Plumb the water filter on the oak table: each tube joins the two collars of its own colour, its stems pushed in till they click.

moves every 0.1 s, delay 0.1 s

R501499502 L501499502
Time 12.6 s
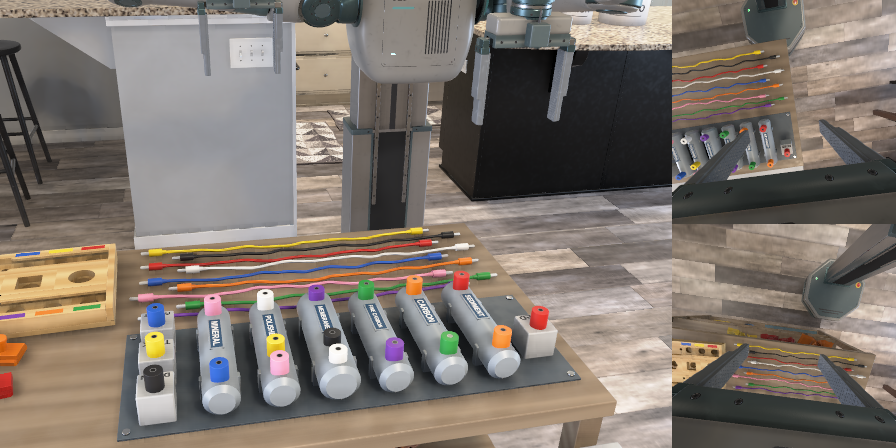C526 R451587597500600500598500521128e385547642 L575589536500600500598500521128e631540598

B501498500
B502491500
R500499501 B504482500
B506474501
B508466501
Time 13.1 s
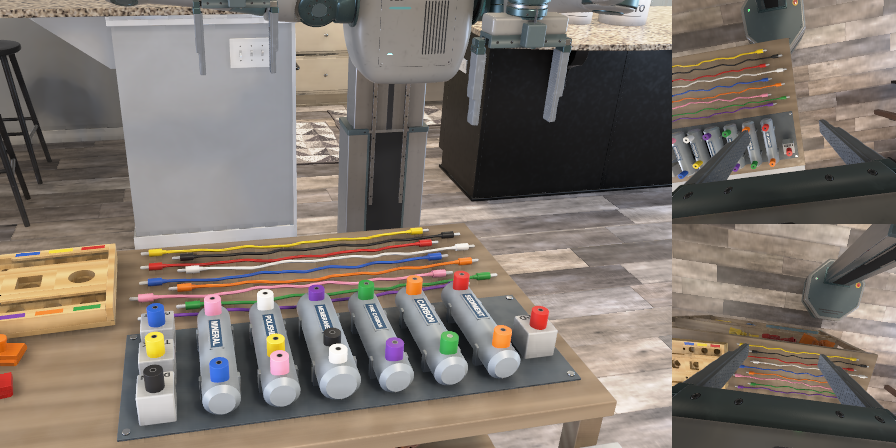C526 R447586595500600500598500521128e381548641 L572589534500600500598500521128e627540597

B509458500
B511451500
B512446501
B513442501
B514439501
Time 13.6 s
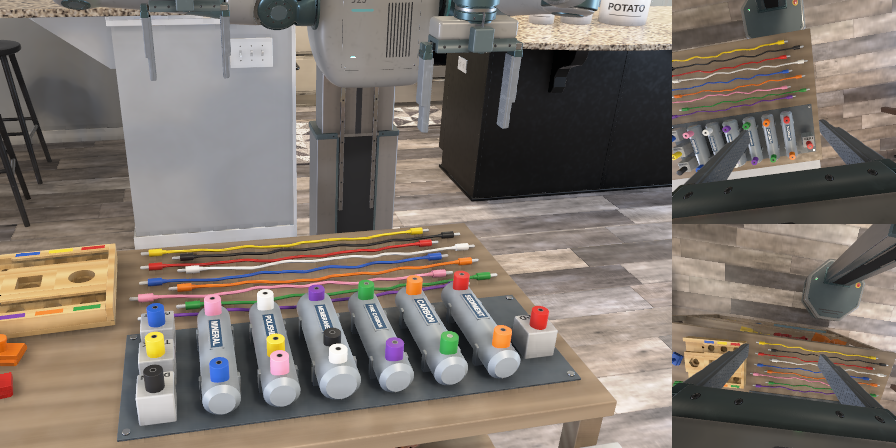C526 R423587584500600500598500521128e360548631 L548589523500600500598500521128e606540587

B515437500
B515437501
B514437501
B514439501
B513442500
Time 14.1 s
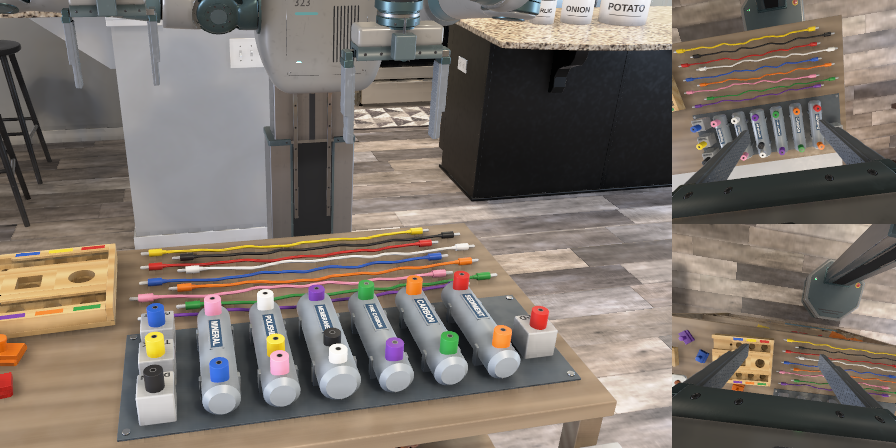C526 R392587569500600500598500522128e330547616 L517589508500600500598500522128e576540573

B512447500
B511452501
B510458501
B508465500
B506473500
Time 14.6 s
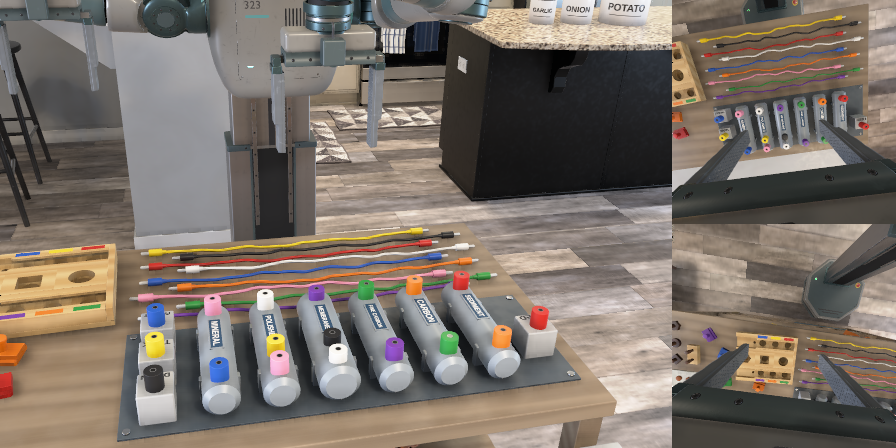C526 R368587557500600500598500522128e304547603 L493589497500600500598500522128e551540561

B504482500
B502491500
hold
hold
hold
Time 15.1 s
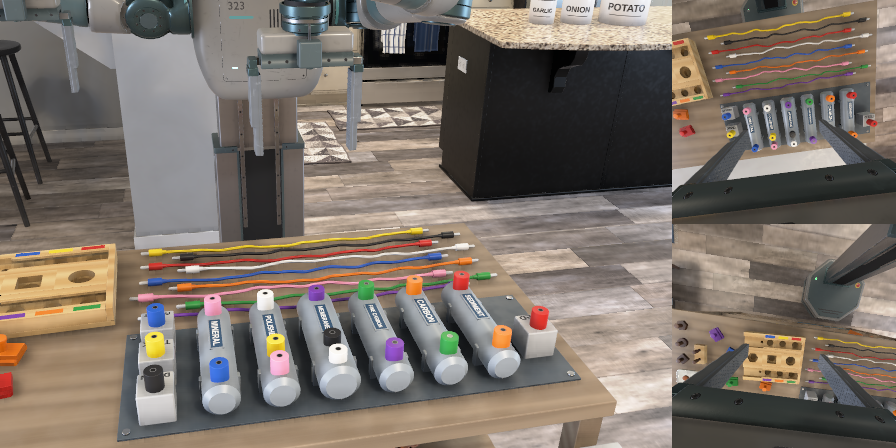C526 R363587555500600500598500522128e297547599 L488589494500600500598500522128e543540557

hold
hold
hold
hold
hold
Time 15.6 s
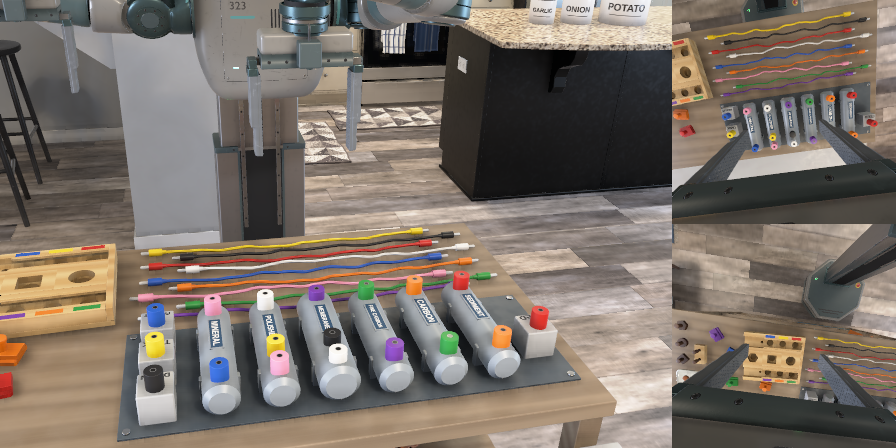C526 R362587555500600500598500522128e297548600 L487589494500600500598500522128e543540557

hold
hold
hold
R500499501500501501460 L501500503499499500460
R500500497500506504460 L508502509497492499460
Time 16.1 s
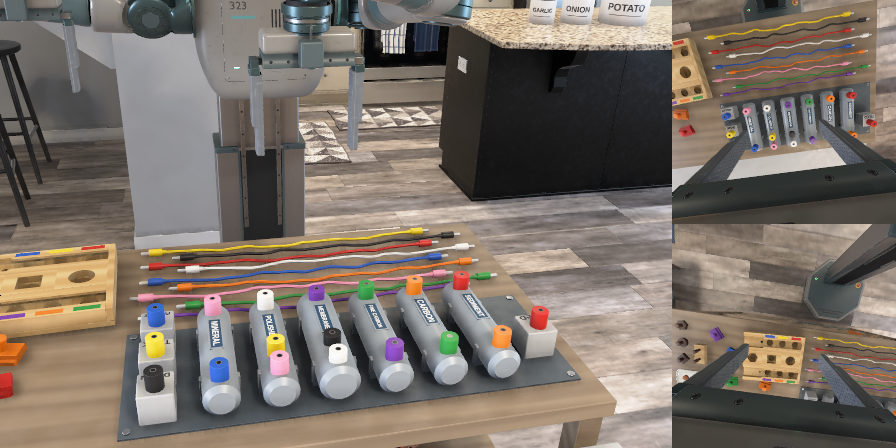C526 R363587555500600500598500522128e297547599 L488589494500600500598500522126e543540557

R501502493501513508460e509479484 L517505516494484498460
R504505489500519514460e515469473 L527511525491475497460
R509508487500522518460e523460462 L535516533488468495460
R514511485498523520471 L541522540488463493476
R518514483496522521500 L545526545488461492500
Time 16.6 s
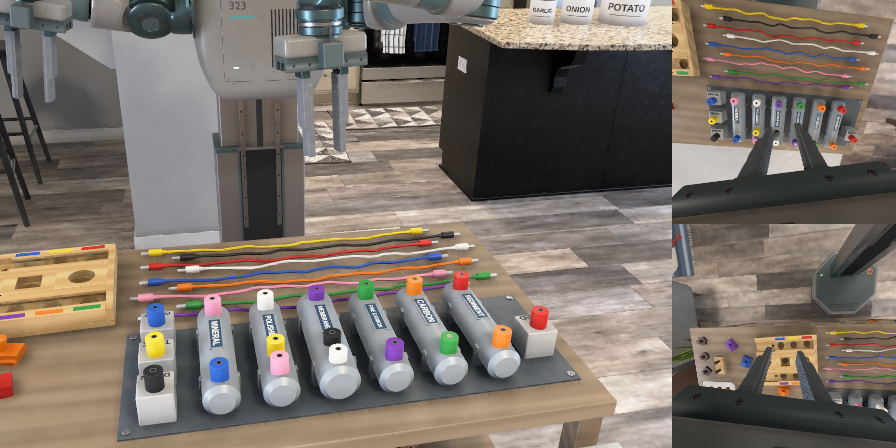C526 R364589551484599503599516501030e301538592 L496593502507599490587499549027e555541561

R522519483493521520500 L548530549489460490500e539497521
R526522482491520519500 L550534552490460489500e531493519
R529526483489519516500 L551537554492461488500e525486518
R532528484487519513500 L551540555493463488500e519491514
R534531484485519510500 L551544555495465487500e514496510
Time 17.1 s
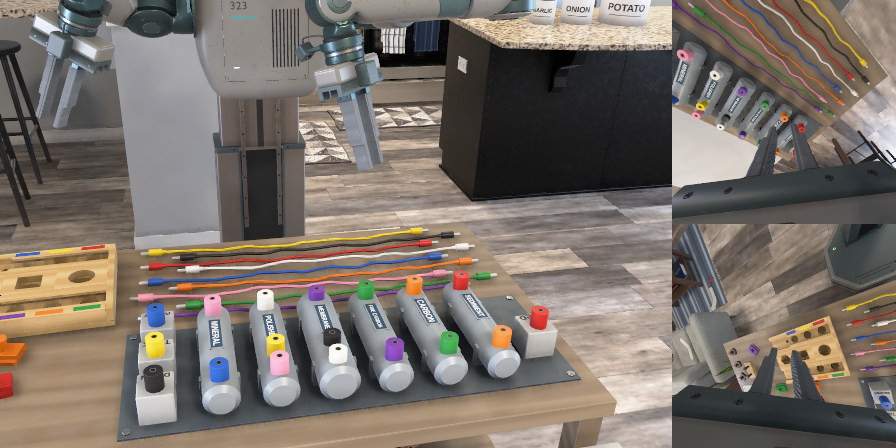C526 R373598543458591501586540469025e320520570 L515607522529594484548500588026e572539570

R535533484484520508500 L550546554496466488500e510500507
R535537484483521507500 L548549554498468488500e511510505
R535541484482523505500 L546551552499471489500e512520504
R537547484480524503500e555529453 L543554550500474490500
R538552484479525502500e553540455 L539557547501477491500
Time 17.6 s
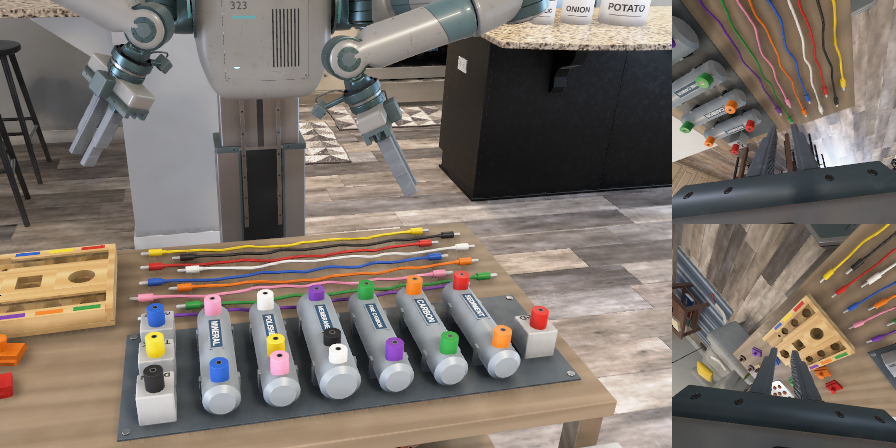C526 R387613536447585495567539436025e346516550 L535627544549587498504500600026e577540574

R539559486478526501500e555546457 L534558542501480493500
R538565488478526500500e557547462 L529557537501485494500
R538570491479524498500e556552467 L523553528500490496500
R536572495481520498500e550557472 L517548521500494497500
R532569500485516497500e537566479 L510541514500497499500
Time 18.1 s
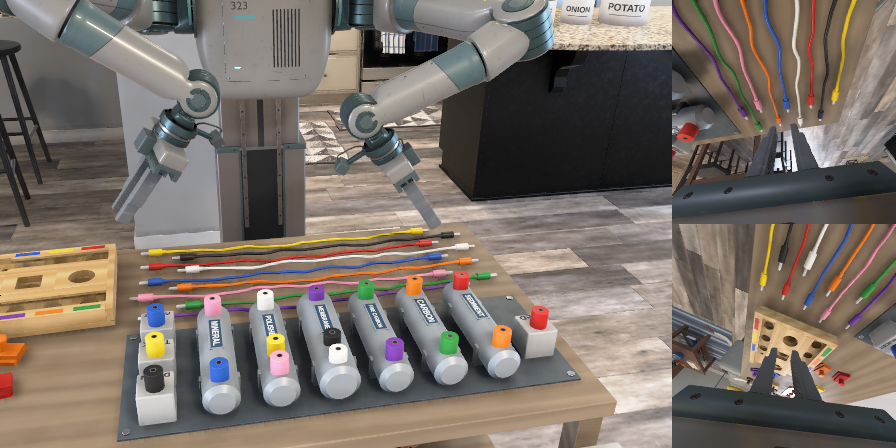C526 R403639530443582491538516409025e369533533 L548651559556582511480500598026e582556575

R527564503488513497500e529566486 L505533509
R521553505491509497500e522555492 L502524505
R515541505493506497500e517540495 L500517503
R509524504496503498500e510520498 L500509502
L500503501
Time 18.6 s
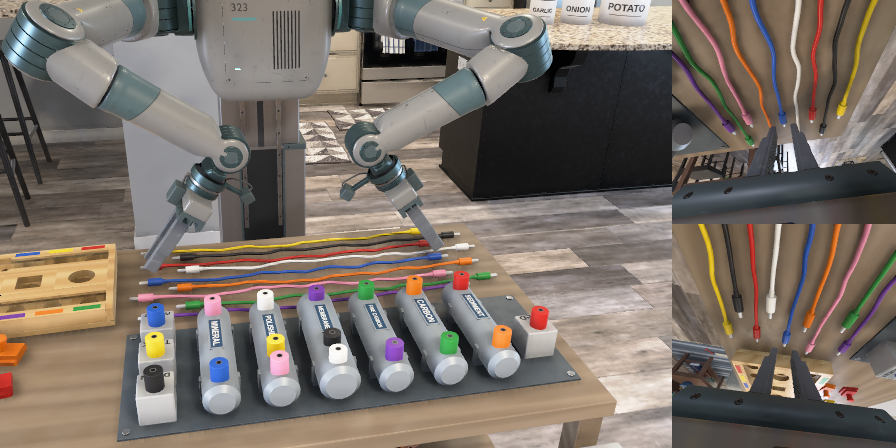C526 R413662531444582487523501403025e383557527 L550663562556582512479500598026e583566576

R501504502
hold
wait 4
R499498502 L499498502
hold
hold
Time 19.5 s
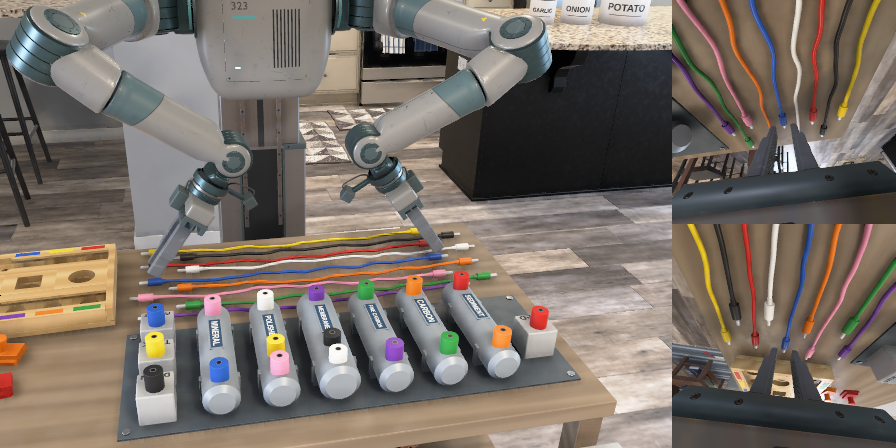C526 R414664531444582487523500403025e384559526 L550664562556582512479500598026e583566576

hold
R500503501500500500494 L500503501500499500494
R500508500 L500508501
R500514500 L499514501
R500516500 L499516500
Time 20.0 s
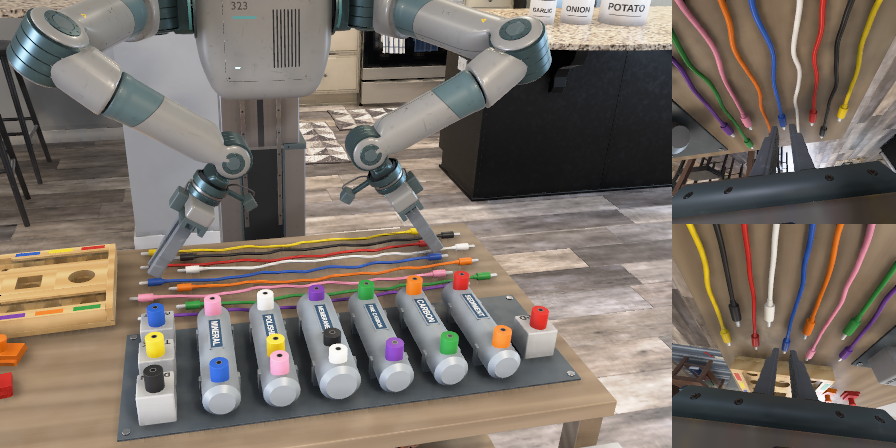C526 R414665531444582487523500403019e384559526 L550665562556582513478500598020e583567576

R499516501 L499516500
R499513502 L500513501
R499508501 L500509502
hold
R500501501
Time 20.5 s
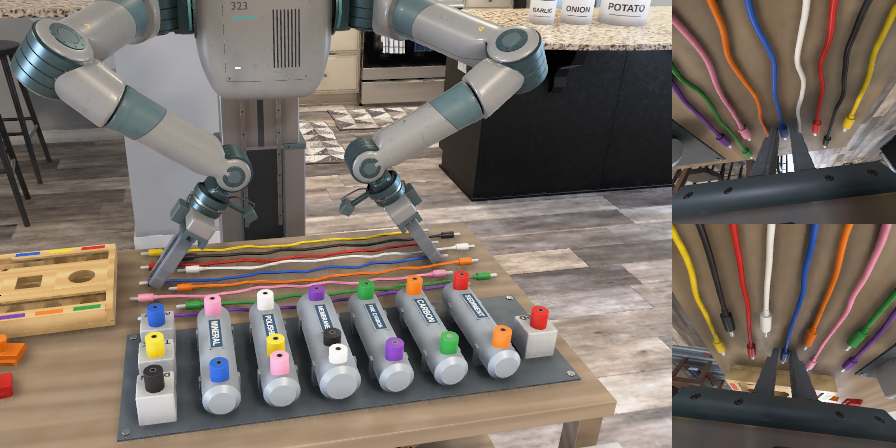C526 R414671531444582487523500403019e385564526 L550671562556582513478500598020e581571575

hold
hold
R500501501500500500481 L500501501500500500481
hold
L500501500
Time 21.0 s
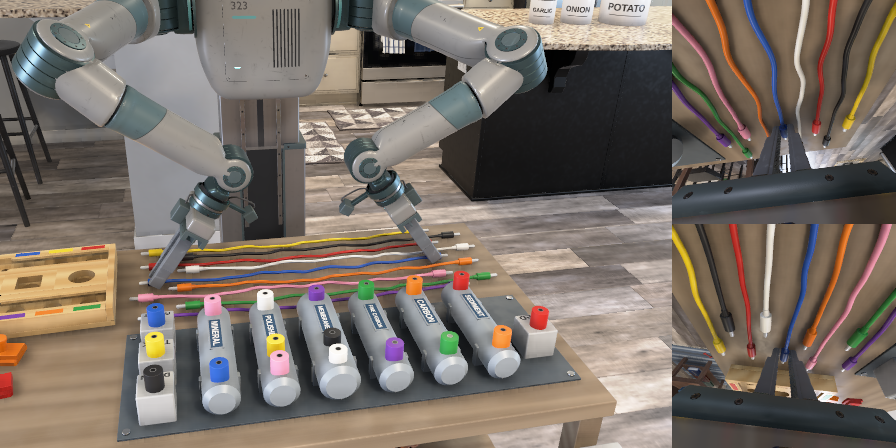C526 R414671531444582487523500403014e385564526 L550671562556582513478500598013e581571575

hold
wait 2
R500495501502500492500e469504505 L500495500498500508500
R500489500504500483500e443499511 L499489500496500517500
R500480499506501473500 L498480499494500527500
R500472499507501465500 L495472498492500534500
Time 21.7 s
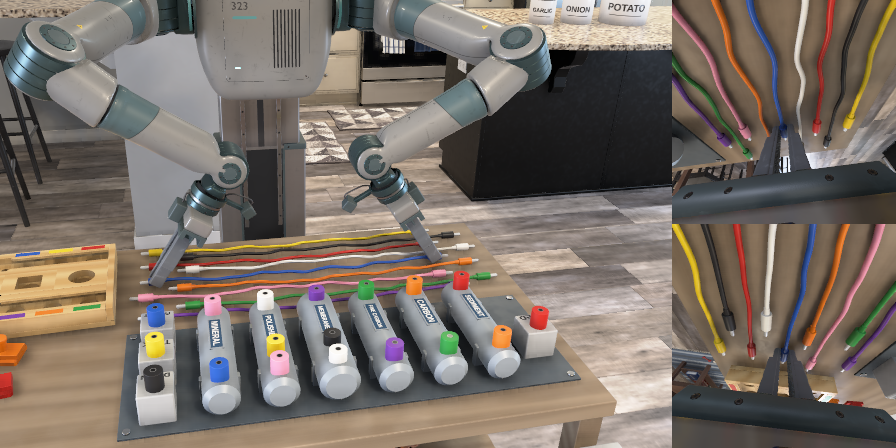C526 R414670531449586489523501403013e378565527 L550670562550586512478500598013e585570579

R502467497509500460500 L492467495491500539500
R504464494509500457500 L489464490490499543500
R506463489509500456500 L484463484490499544500e547493579
R507462485509501456500 L479462477490499544500e536498569
R508463481509502456500 L473463469489498544500e523506552
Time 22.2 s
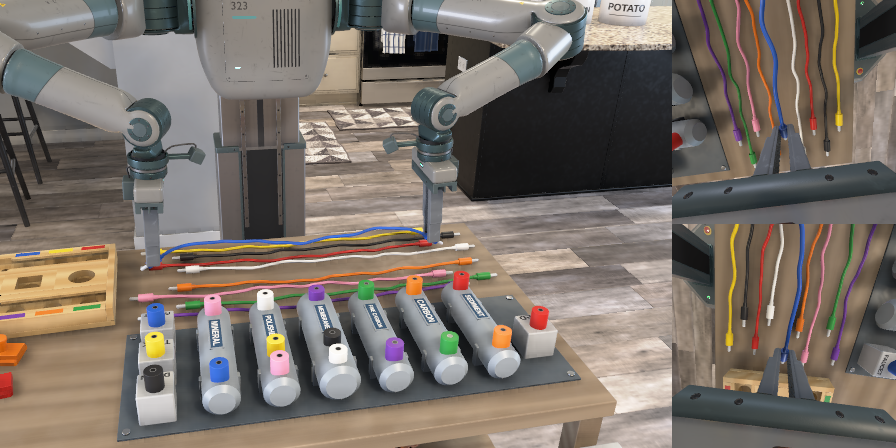C526 R415658530501600501522501403013e337559545 L547658559499600501478499597013e610562609

R509465478509503456500 L468463461488497544500e514513536
R510466474507504458500 L460464451488494542500
R510469470506505461500 L454466442489493538500
R510472469504507468500 L448470435490491531500
R509477469503507475500 L445475432492490524500
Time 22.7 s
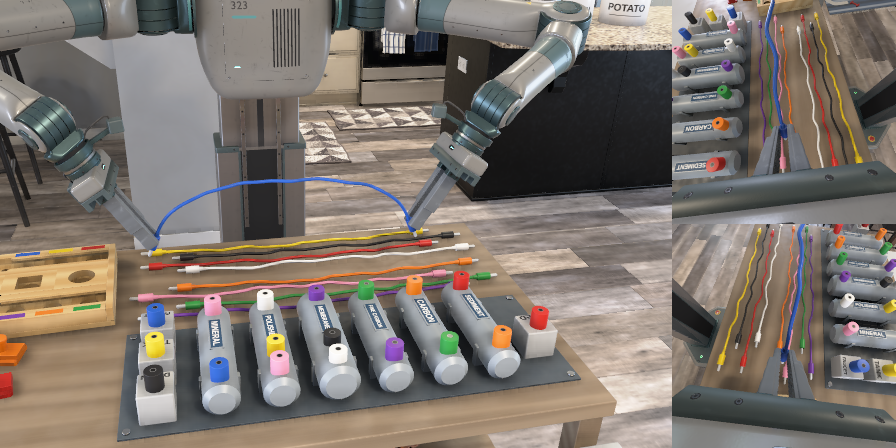C526 R419644521557581512519501402013e316564563 L533643543444581484473500596013e616567622

R509482472501508482500 L443480431494490517500e475517451
R508486474501508487500 L443483432495490513500e469512444
R508488475500508490500 L443486432496490509500
R507490476500508492500 L443489433497490507500
R507491476500508494500 L443491432497489505500
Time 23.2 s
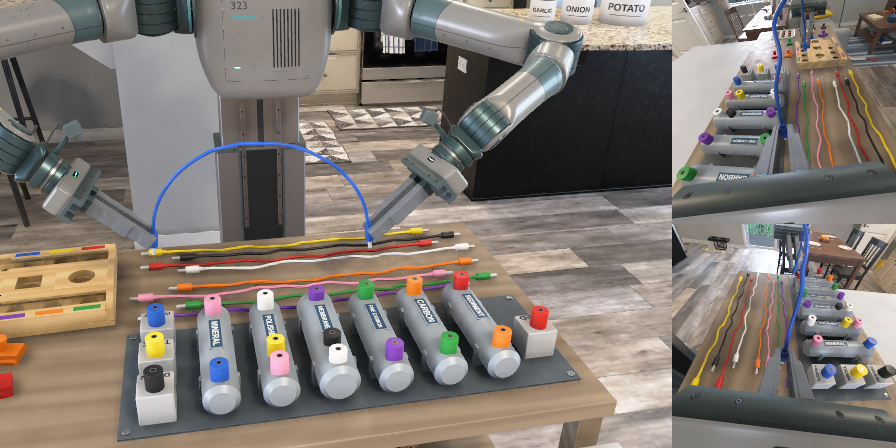C526 R422636508578562507508500400013e315570565 L511634514428562469460500592013e606573604

R506492476500508496500 L443493433498489504500
R507493477500507498500e509498489 L443494433499490502500
R506493477500507499500 L443495433499490501500
R506494476500507500500 L443498433500490500500
R506496475499507500500 L444500433500490499500
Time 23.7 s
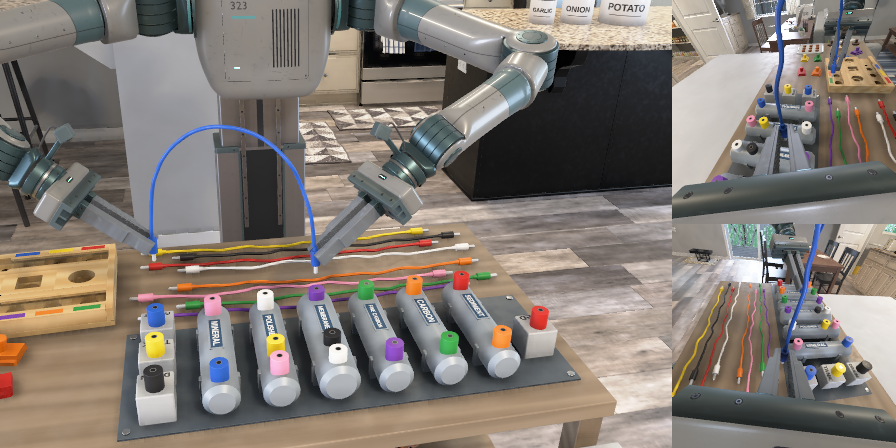C526 R425633498582558499498500400013e318570562 L489631485430557458448500585013e587573580

R506499474499507500500 L444503433500490499500
R506502473499507500500 L445507435500491499500
R506508473500506500500 L449513440500492499500
R507514475500505500500 L454519447499493499500
R505522481 L467526463
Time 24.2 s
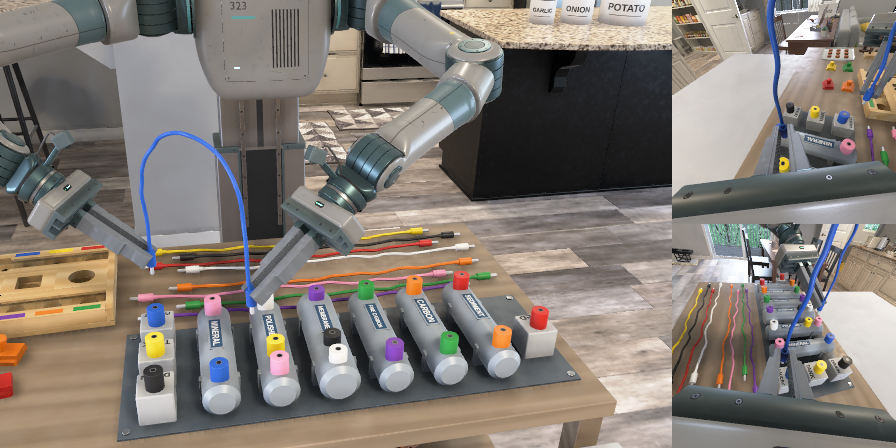C526 R427634487581557491489500401013e322571558 L467633457436558450438499578013e557575561

R504525488 L479529480500497500500
R502519495 L490522493
R502509499
hold
hold
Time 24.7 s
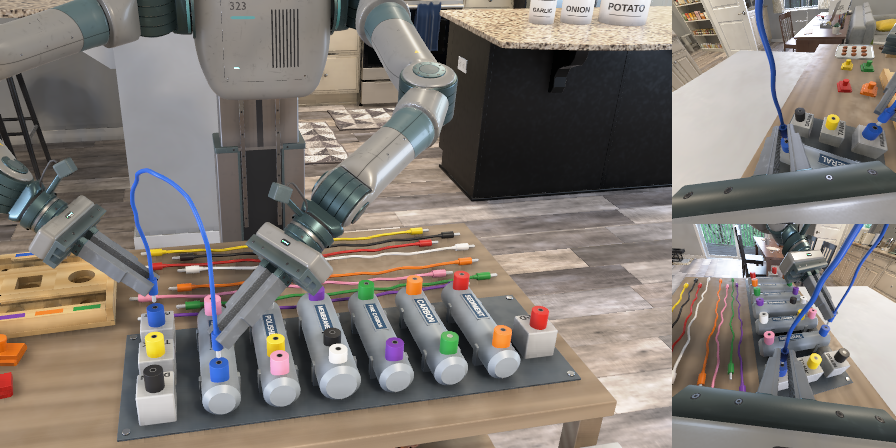C526 R428642481581557489486500401013e326576555 L459642446438558447434500576013e539584557

hold
hold
hold
hold
R502498502 L501498503
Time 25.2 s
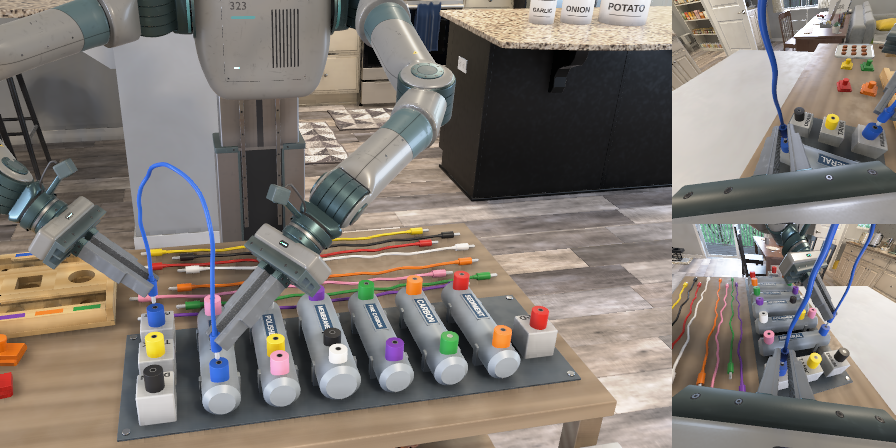C526 R428642481581557488486500401013e326576555 L458642446438558447435500576013e538584557

hold
R502498502 L502498503
hold
hold
hold
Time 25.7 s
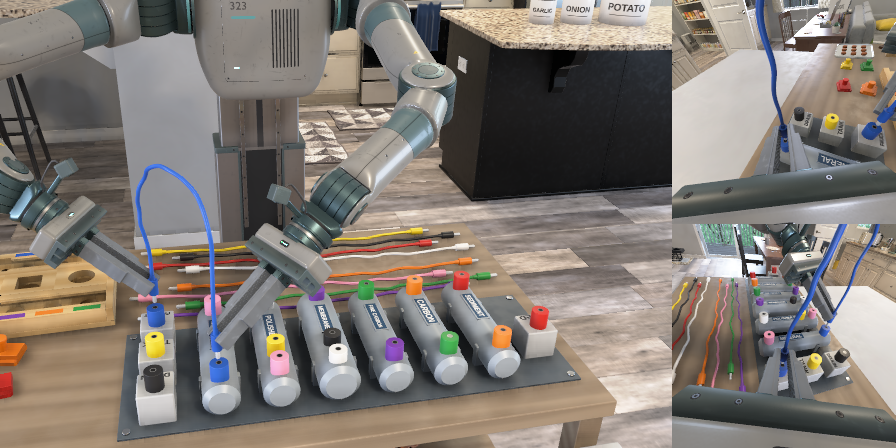C526 R429642481581557488486500401013e326576555 L459642447438558447435500576013e539584557

hold
R501501501 L501499502
R501504500 L501501502
R501506500 L501504502
R501507501 L501506502
R501508501 L501507502
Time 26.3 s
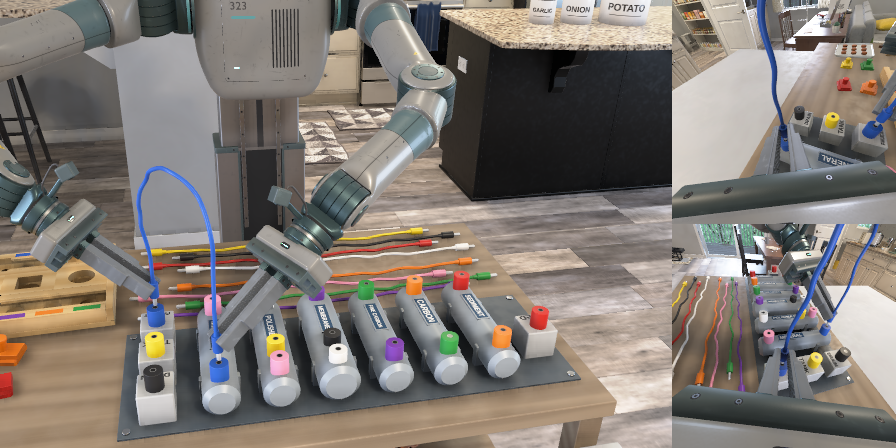C526 R429644481581557488486500401013e327577554 L459644447438558447435500576013e539584557

R501508502 L501507502
R501506501 L501505502
hold
hold
hold
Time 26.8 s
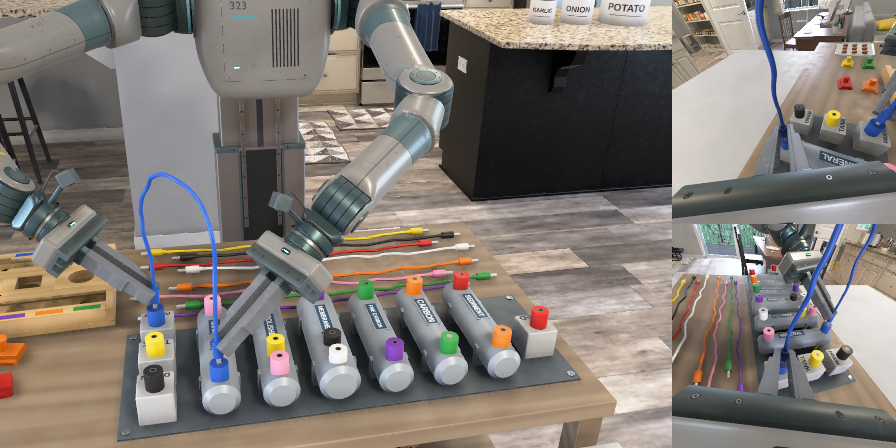C526 R429646481581557488486500401013e327579554 L459645446438557446435500576013e538587557

R501509501 L501510502
R501515501 L501516502
R501518501 L500520503
R501518502 L501518503
R501518502 L501519503
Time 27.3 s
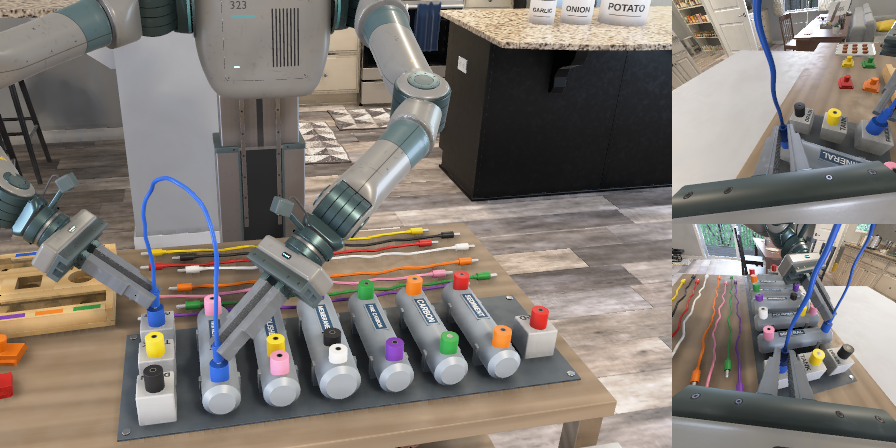C526 R429648481582556488486499401013e328581554 L459647446438556445434500575013e536589558

hold
L500515502
hold
hold
hold
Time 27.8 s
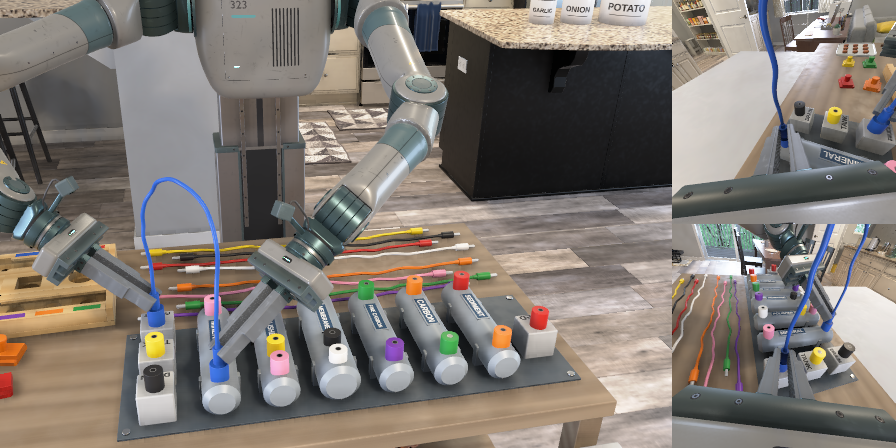C526 R429649481582555487485499401013e328582554 L459648446437555445434500575013e535591558

R501509501 L501509503
R501506501 L501505503
R501503501e502492496 L501502503
R501500502 L501500503
R501499502 L500498503
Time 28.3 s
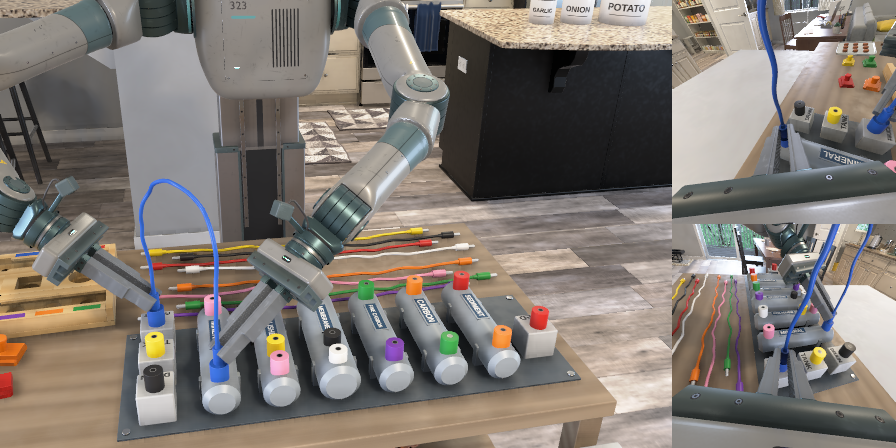C526 R429649480582556488486500401013e328582554 L459648446438557446434500575013e536590558

R501498502 L500497503
R501497502
hold
hold
hold
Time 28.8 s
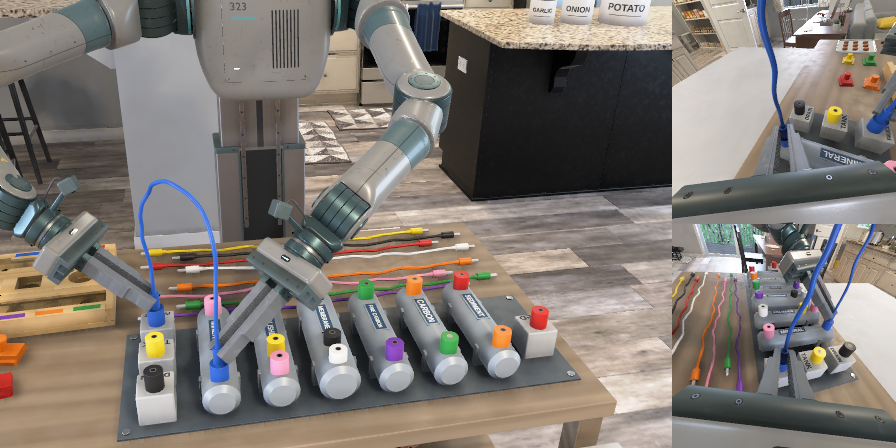C526 R429649480581557488486500401013e328579554 L459648446438558447435500576013e537588558

hold
L501496503
L500496504
hold
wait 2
R501498502 L501497504500500500500
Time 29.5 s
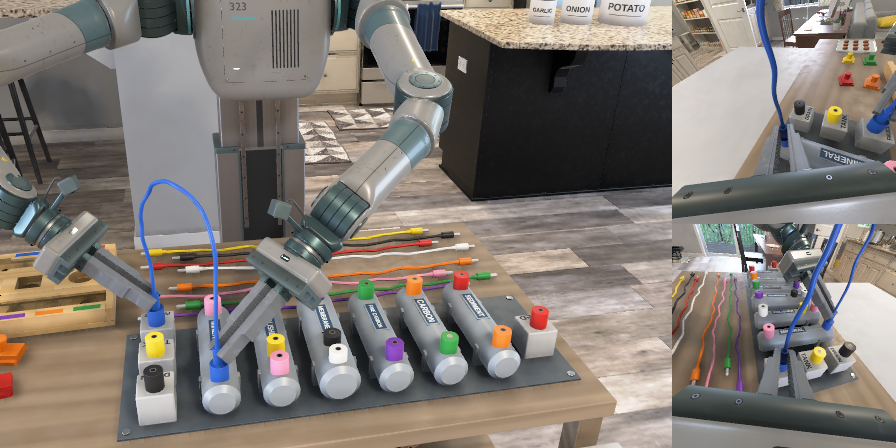C526 R429649480581558489486500401013e328579554 L459648446439558447434500576013e537588558

hold
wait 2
R501498502500500500511 L500498503500500500511
hold
R500499502 L502498503
R494497502 L507496507
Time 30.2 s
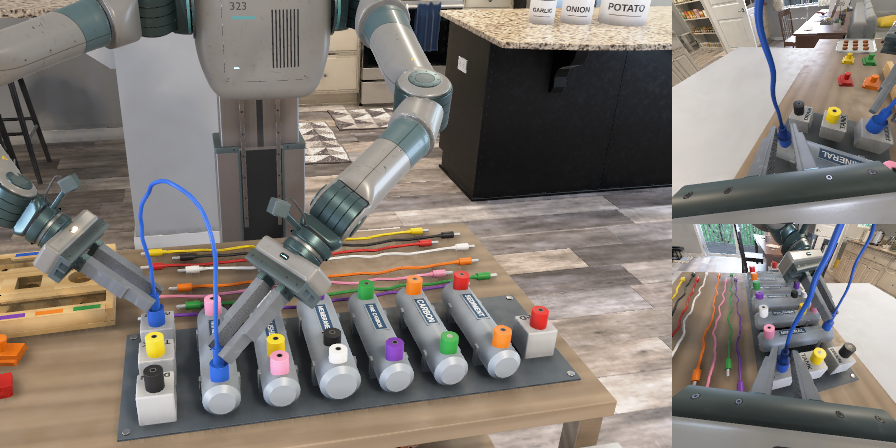C526 R429648481581558488486500401024e328579554 L459648447439558447434500576024e537587558

R488493504500500502500 L513491513501501499500
R480486509501499507500 L526484526504503495500
R475480515502497515500 L537478540509505489500
R474479520502495521500 L548475552513507484500
R477480524503494525500 L554475561516508480500
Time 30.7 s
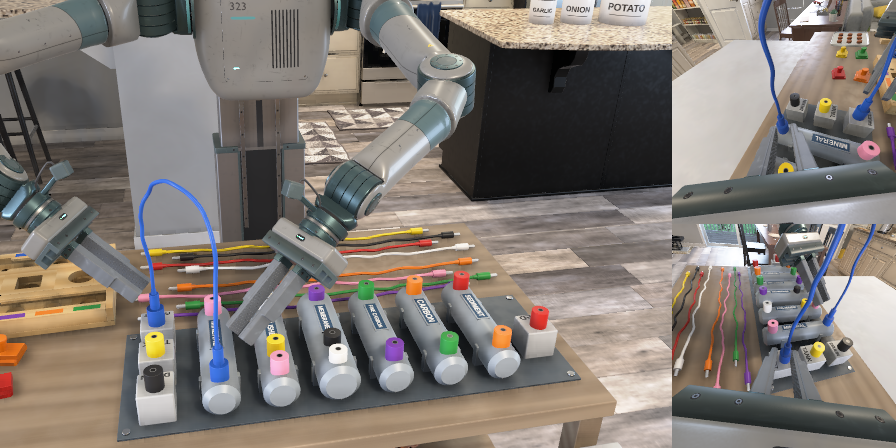C526 R422644483575565491488500401024e325574556 L467643455441565452437501578024e548580559

R482487525503494527500 L559481566516508478500
R486494525502494528500 L561487569516509477500
R490500524502494528500 L562494571516509476500
R493504524501494528500e525468479 L562497572516509476500e523456515
R495506523501494529500 L562501572516509475500
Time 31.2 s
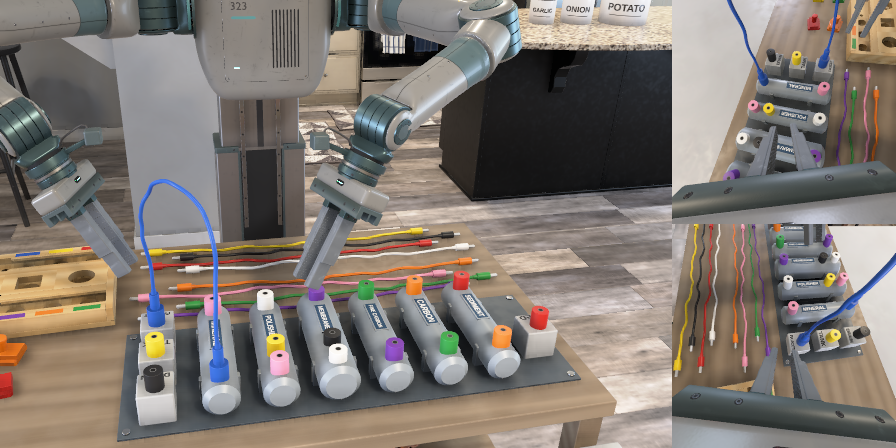C526 R415641493547588498496500400024e326557553 L490637482461588474446501584024e566556564

R495506523500494529500 L563503572515509475500
R496507523500493530500 L563506573515509474500
R496507523499493530500 L564509572515509473500
R497509523499493531500 L564512571514510471500e502477506
R497509523498493531500 L564516569513510470500e498481503
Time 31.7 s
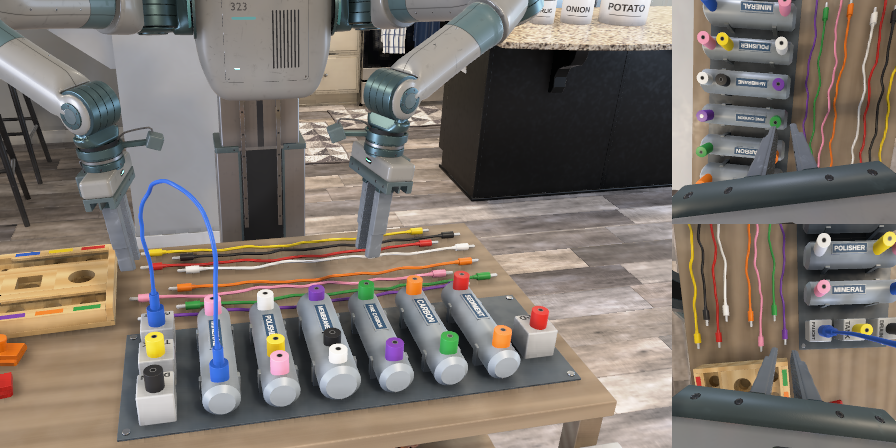C526 R414644502507600500505500400024e339546544 L515640510493600496458501591024e574541571

R497513525497493531500e559498470 L563520567513510470500e497492500
R498516526497493531500e563507471 L562525565512510470500e502512498
R499524526496494531500e564523472 L560533559511510470500e504533495
R501531526496494530500e568534473 L556540553509509470500e503551493
R503537522496494526500 L544544540508508474500e499558491
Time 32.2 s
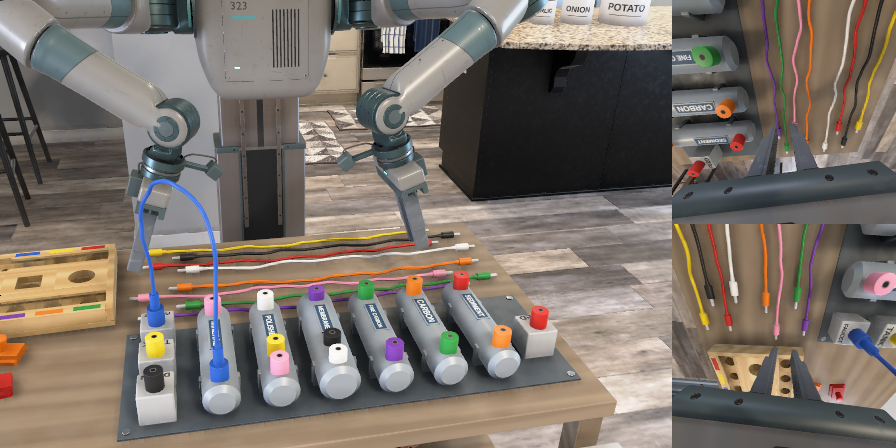C526 R412651512464593495515500401024e362544533 L540650537534593510471500596024e576540573

R503539517496495520500 L530542527506506479500e492558489
R501529510497497513500 L515530515504504486500e491541491
R500516506 L506516508
hold
L500500503500501499500
